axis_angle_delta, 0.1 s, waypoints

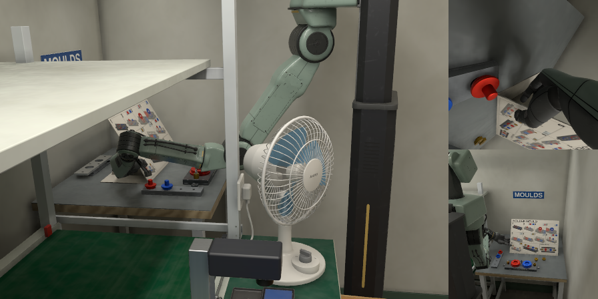R 684 63 863, -1 -95 -30, 86 15 -50, 11, tips 20 35 148, 21 78 150, 8 53 89, -13 48 80. Base. Camera -149 1437 1371, 33 -90 -27, -94 -33 -3

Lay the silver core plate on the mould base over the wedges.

position: 0.0 0.0 0.0; gripper: 0.4; thumb: -0.1 0.5 0.0; index: 0.0 -0.5 0.0; middle: 0.0 0.0 0.0; ring: 0.0 0.0 -0.1
base: 0.1 0.0 0.0
